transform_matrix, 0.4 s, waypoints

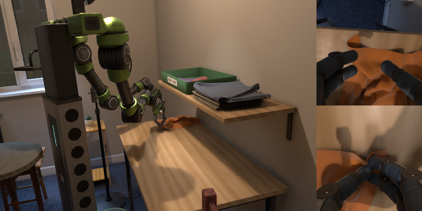R 559 100 47, 10 -4 -99, -94 32 -10, 0, tips 0 -3 146, 12 6 147, -12 2 146. L 684 281 99, 14 -5 -99, 92 -37 15, 31, tips 0 25 145, 12 -24 146, -12 -24 146. Base. Camera -491 -1297 670, 57 77 -27, 79 -61 -6
right matrix: -0.325 -0.941 0.096 0.559 -0.946 0.323 -0.039 0.100 0.005 -0.104 -0.995 0.047; gripper: 0.000; thumb: 0.000 -0.003 0.146; index: 0.012 0.006 0.147; middle: -0.012 0.002 0.146
left matrix: 0.375 0.917 0.136 0.684 0.927 -0.371 -0.055 0.281 0.000 0.147 -0.989 0.099; gripper: 0.031; thumb: 0.000 0.025 0.145; index: 0.012 -0.024 0.146; middle: -0.012 -0.024 0.146
base: 0.000 0.000 0.000

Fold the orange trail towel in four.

right matrix: -0.327 -0.940 0.096 0.560 -0.945 0.324 -0.040 0.099 0.006 -0.103 -0.995 0.047; thumb: 0.000 0.010 0.139; index: 0.012 -0.005 0.142; middle: -0.012 -0.007 0.142
left matrix: 0.388 0.918 0.086 0.704 0.922 -0.386 -0.037 0.260 -0.001 0.094 -0.996 0.074; gripper: 0.033; index: 0.012 -0.025 0.146; middle: -0.012 -0.025 0.146
